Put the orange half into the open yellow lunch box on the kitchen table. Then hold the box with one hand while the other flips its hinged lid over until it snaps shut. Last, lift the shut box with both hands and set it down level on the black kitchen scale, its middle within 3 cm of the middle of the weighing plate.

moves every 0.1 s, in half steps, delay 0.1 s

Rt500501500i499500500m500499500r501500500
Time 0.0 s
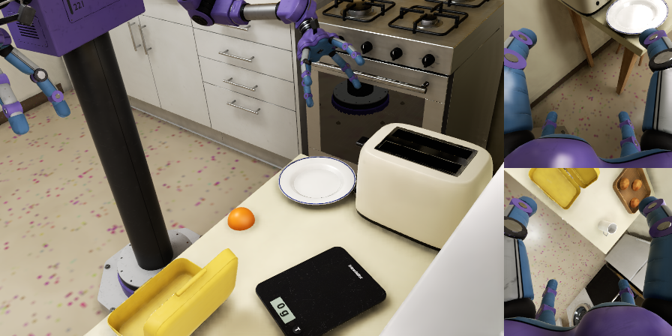C538 R385595416516591463432483429195t500390679i609500679m500609679r391500679 L537681586526557422427459445195t500610679i610500679m500390679r390500679

R504504501500496500500t500512500i488500500m500488500r512500500 L498500498
R510512504498488502500 L497502491498500502500
R519524507496476501500t500510500i489500500m500489500r511500500 L498502488497500504500
R531534511495466503500t500506499i490500499m500490499r510500499 L496502487497502504500
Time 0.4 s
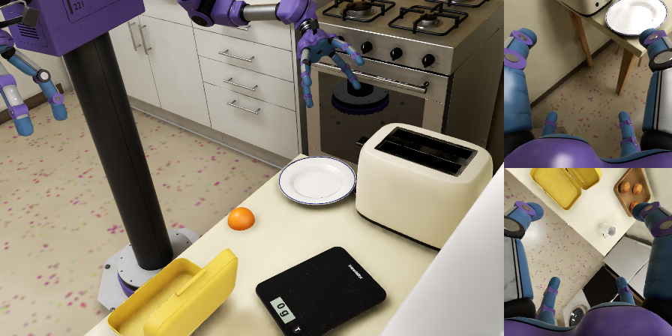C538 R386596416517591463437481425177t500402679i598500679m500598679r402500679 L537681585526556422428458445195t500610679i610500679m500390679r390500679

R539546512493458503500t500505500i489500500m500489500r511500500 L495500483497502506500
R542550517491454505500t500505500i489500500m500489500r511500500 L495498479495502505500
R550554518491450503500t500507500i488500500m500488500r512500500 L495496467493502507500
R550554520489450504500t500508500i489500500m500489500r511500500 L496494463491502509500
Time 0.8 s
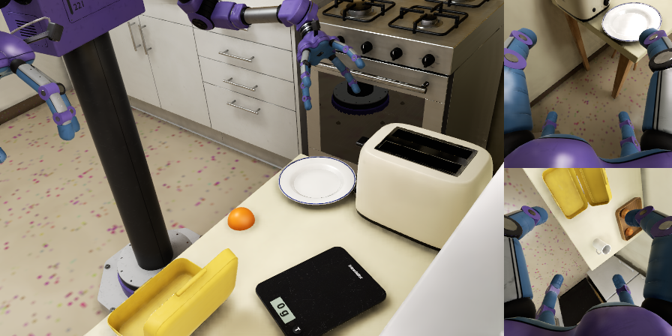C538 R396607420528590466468475409156t500409679i584500679m500584679r416500679 L535681580522555419429452448195t500610679i610500679m500390679r390500679

R551554522490450502500t500509500i489500500m500489500r511500500 L496490459489502508500
R550556520488450502500t500509500i495500500m500495500r505500500 L496484451489502508500
R551554522488450502500t500509500i495500500m500495500r505500500 L496482447488502510500
R553554524486452502500t500509500 L496478445486504510500
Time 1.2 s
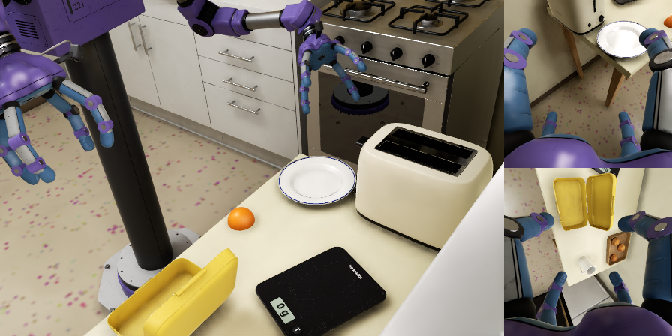C538 R405617424536588469499467405137t500419679i575500679m500575679r425500679 L535678571518550415431445453195t500610679i610500679m500390679r390500679

R553556524486452502500t500501500i494500500m500494500r506500500 L495478443486504512500
R552558528484452501500t500512499i476500497m500476497r524500497 L493478442488504512500
R554558531482452501500t500504500i495500500m500495500r505500500 L491478442488506512500
R554558531482452501500t500517498i484500497m500484497r516500497 L489478442488506512500
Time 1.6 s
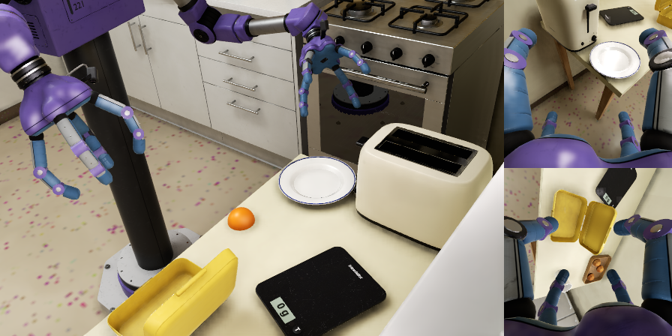C538 R418631430546585475536456418109t500431679i559500678m500559678r441500678 L533673557511542410436434462195t500610679i610500679m500390679r390500679

R552558532482452501500t500497500i513500501m500513501r487500501 L487482443488506514500
R554558533482454501500 L485482443487506516500
R553558535480454501500 L480484444489508517500
R553556537480456499500 L478488444491510517500
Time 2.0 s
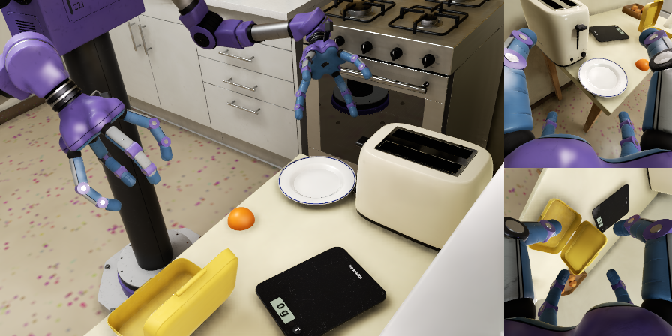C538 R428641437553583480559448438120t500429679i569500679m500569679r431500679 L530669547503535406441425470195t500610679i610500679m500390679r390500679

R551556538480456501500 L476490444491510519500
R551554538480458501500 L472490443491510519500
R553552539478458501500 L472492445491508519500
R550554540478460501500 L470490447491508517500
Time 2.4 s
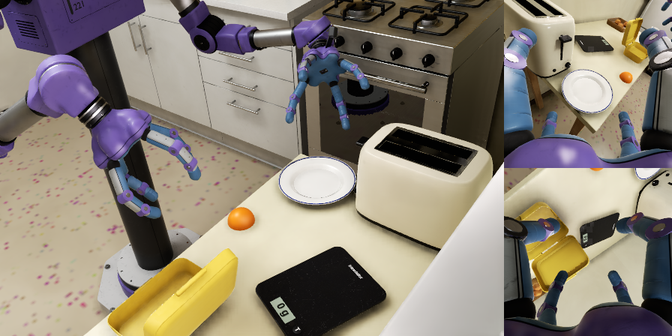C538 R439653445558580486574441468124t500428679i572500679m500572679r428500679 L524667535492528404450416479195t500610679i610500679m500390679r390500679

R552554543477460503500 L470492447491508517500
R552554544477460503500 L472490447491508517500
R550552544477460505500 L474490447491508517500
R550552544477462505500 L475488450490506515500
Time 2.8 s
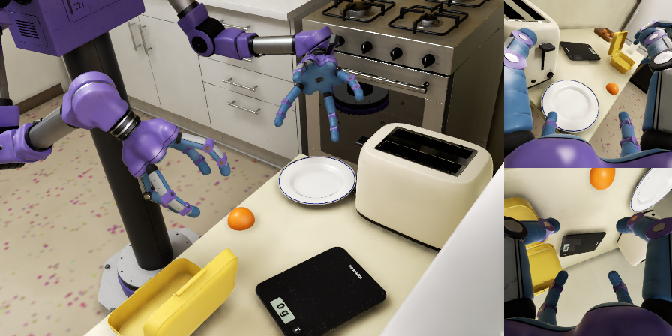C538 R452666455560579491580440506124t500428679i572500679m500572679r428500679 L517664522483519403461408489195t500610679i610500679m500390679r390500679

R549552546477462505500 L481488453492504513500
R549552548477460505500 L484488457492502511500
R549550550477460506500 L490488462493502509500
R551550550477460506500 L493492469495500507500
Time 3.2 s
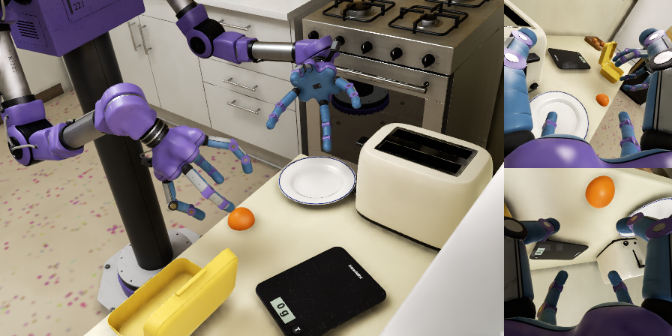C538 R461675464560580494576446535124t500428679i572500679m500572679r428500679 L514662513479513403468405495195t500610679i610500679m500390679r390500679

R547548550477462506500 L495492477497500506500
R542542545479466507500 L497494483497500504500
R533532535483474505500 L498496488497498504500
R524522526489482504500 L500496488497498504500
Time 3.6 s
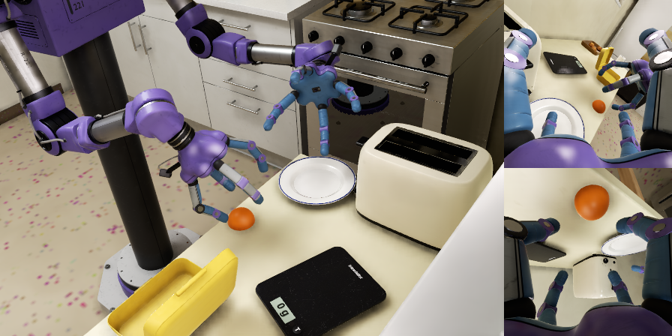C538 R470685474557582497565457562124t500428679i572500679m500572679r428500679 L513660508479509403472404497195t500610679i610500679m500390679r390500679

R512512514494490501500 L500496490
R505504507498496500500
hold
R500500500500500500500
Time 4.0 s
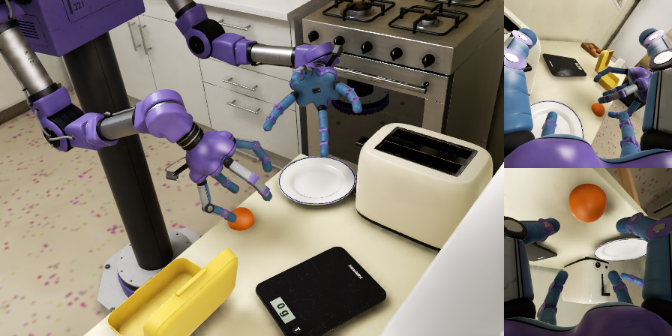C538 R472687477556583498561460568124t500428679i572500679m500572679r428500679 L513660507479508402473404498195t500610679i610500679m500390679r390500679

hold
Rt500505500i495500500m500495500r505500500
R500508498
R498520498t500505500i495500500m500495500r505500500
R498534498t500504500i495500500m500495500r505500500
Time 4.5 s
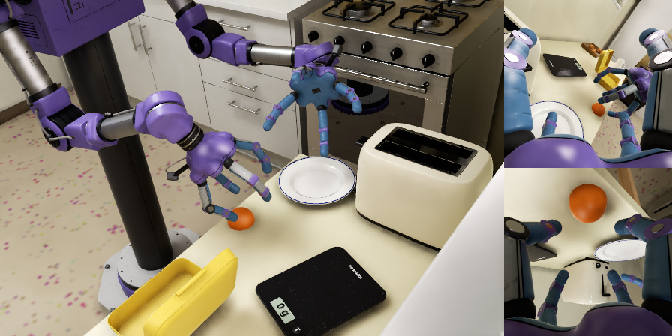C538 R473689477556583498561461568117t500432679i568500679m500568679r432500679 L513660507479508402473404498195t500610679i610500679m500390679r390500679

R498540498t500511499i484500498m500484498r516500498
R498540500t500505499i493500499m500493499r507500499
R498534500t500498500i502500500m500502500r498500500
R500526500t500494501i508500501m500508501r492500501
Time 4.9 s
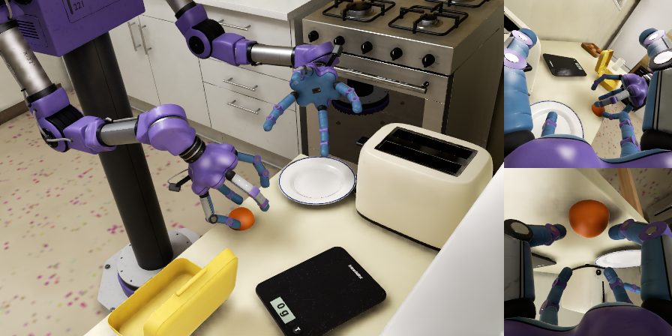C538 R472696476556583498561460568098t500440678i558500678m500558678r442500678 L513660507479508402473404498195t500610679i610500679m500390679r390500679

R500520500
hold
hold
R500502500
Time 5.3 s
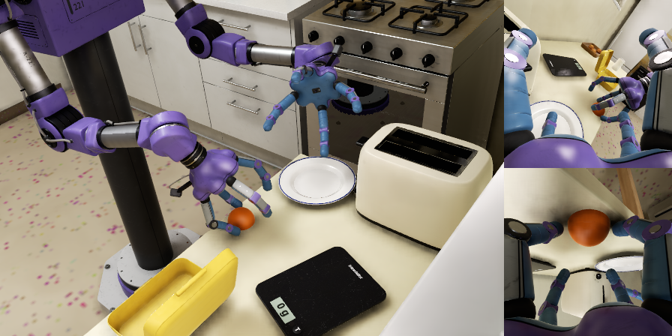C538 R472700476556583497561461568111t500435679i565500679m500565679r435500679 L513660507479508402473404498195t500610679i610500679m500390679r390500679

hold
Rt500501500i499500500m500499500r501500500
R500502500t500512500i488500500m500488500r512500500
R500504500
R500506500t500512500i488500500m500488500r512500500
R500504500t500512500i493500500m500488500r512500500
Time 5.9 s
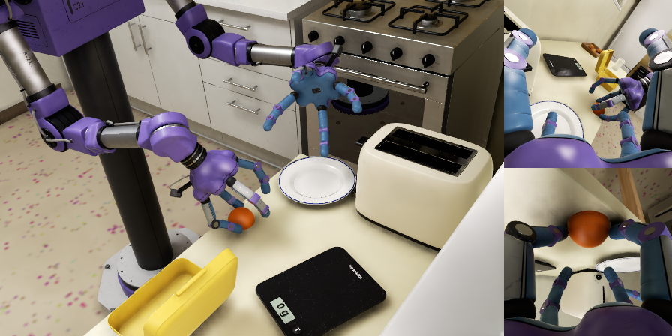C538 R472700476556583498561461568091t500445679i556500679m500556679r444500679 L513660507479508402473404498195t500610679i610500679m500390679r390500679

R500504500t500501499i498499499m500498499r502500499
Rt500503498i493498498m500496498r504500498
Rt500502498i491496497m500497498r503500498
Rt500506499i489496498m500494499r506500499
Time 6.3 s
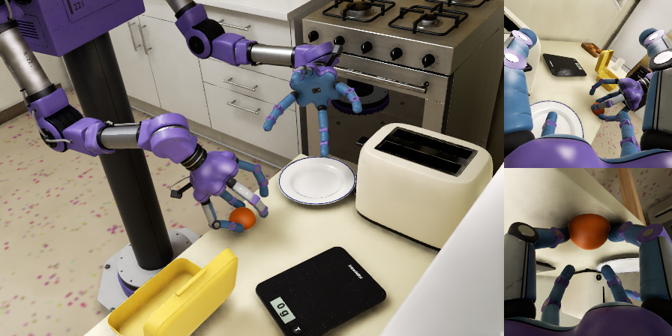C538 R472701476556583498561461568081t500448678i553502678m500548677r452500677 L513660507479508402473404498195t500610679i610500679m500390679r390500679

hold
hold
hold
R500486500
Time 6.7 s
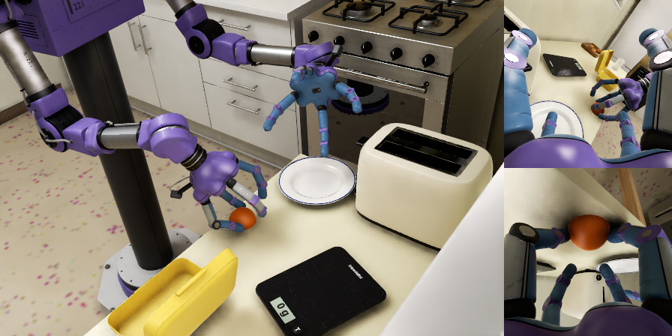C538 R472701476556583497562461568075t500449678i552503678m500544677r456500677 L513660507479508402473404498195t500610679i610500679m500390679r390500679

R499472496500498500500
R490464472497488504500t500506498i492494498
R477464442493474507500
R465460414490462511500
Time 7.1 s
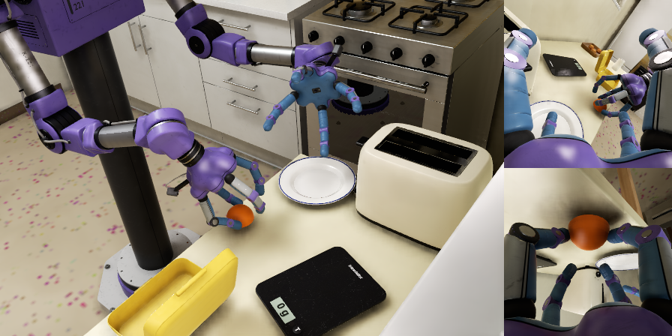C538 R471696473555584499558463572075t500449679i552503678m500544677r456500677 L513660507479508402473404498195t500610679i610500679m500390679r390500679

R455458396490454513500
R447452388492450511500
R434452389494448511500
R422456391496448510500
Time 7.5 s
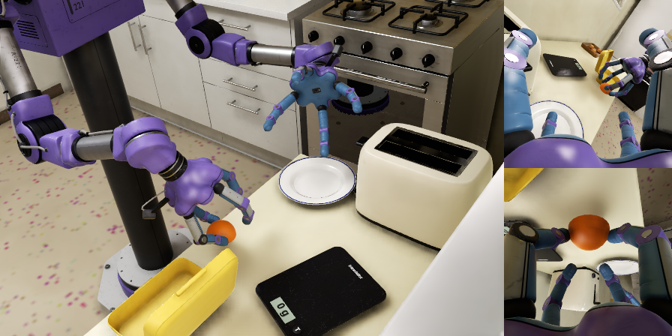C538 R458686449545589512529473592074t500451678i550501678m500544677r456500677 L513660507479508402473404498195t500610679i610500679m500390679r390500679

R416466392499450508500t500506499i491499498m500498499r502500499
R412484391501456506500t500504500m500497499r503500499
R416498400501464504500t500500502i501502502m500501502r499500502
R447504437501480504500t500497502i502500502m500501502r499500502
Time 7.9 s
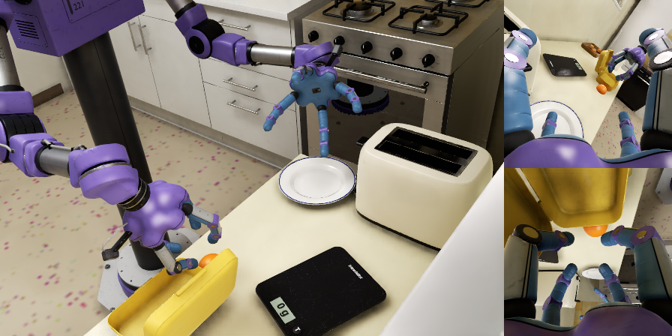C538 R440681427535590526499473596066t500457677i542500677m500542677r458500677 L513660507479508402473404498195t500610679i610500679m500390679r390500679

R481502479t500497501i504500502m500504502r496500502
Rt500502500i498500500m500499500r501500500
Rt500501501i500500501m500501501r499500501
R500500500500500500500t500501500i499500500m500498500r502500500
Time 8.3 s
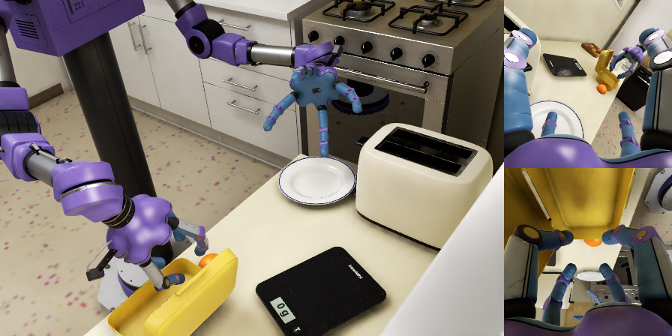C538 R438682424533590527496473596069t500456679i544500678m500544678r456500678 L513660507479508402473404498195t500610679i610500679m500390679r390500679

R505502507500498502500t500496500i503500500m500502500r498500500
R514504516497498504500t500487500i513500500m500512500r488500500
R527506533495496507500t500479500i522500500m500522500r478500500
R537508546492494511500t500481500i521500500m500522500r478500500
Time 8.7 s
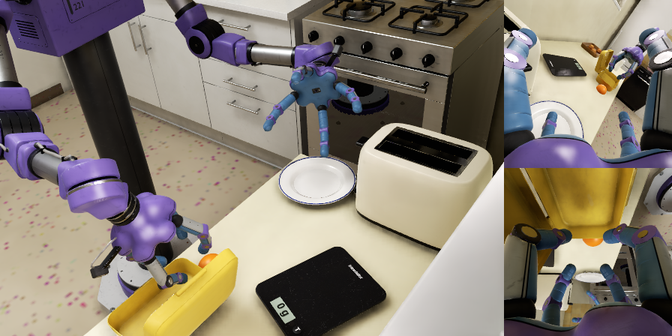C538 R440682427531591526495474596083t500447679i550500679m500550679r450500679 L513660507479508402473404498195t500610679i610500679m500390679r390500679

R543510551490492513500i514500500
R544512553490492513500
R541516551492492513500
R539522549492492511500
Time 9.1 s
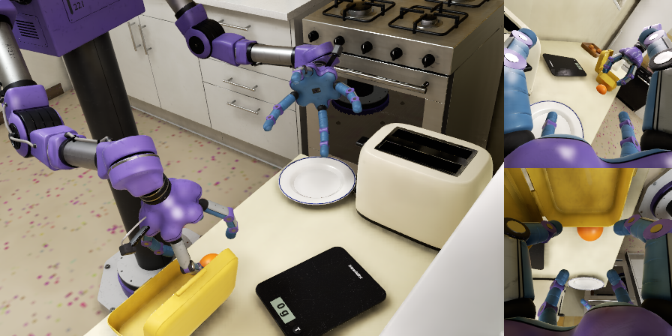C538 R448685437522595521492480598116t500432679i568500679m500568679r432500679 L513660507479508402473404498195t500610679i610500679m500390679r390500679

R534526542493494509500
R530530539495494507500
R525528532495496507500
R520524525495496505500
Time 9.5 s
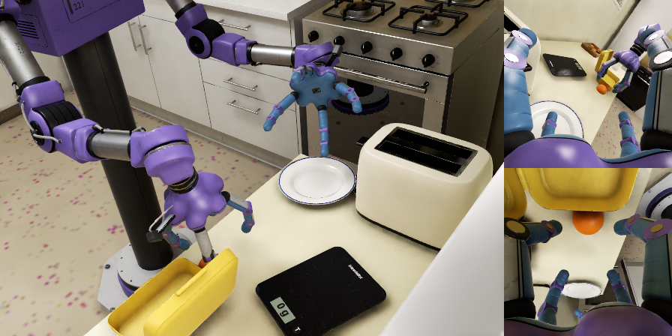C538 R454690446515597518489484598116t500432679i568500679m500568678r432500678 L513660507479508402473404498195t500610679i610500679m500390679r390500679

R512514514
hold
hold
R498512500t500502500i498500500m500498500r502500500
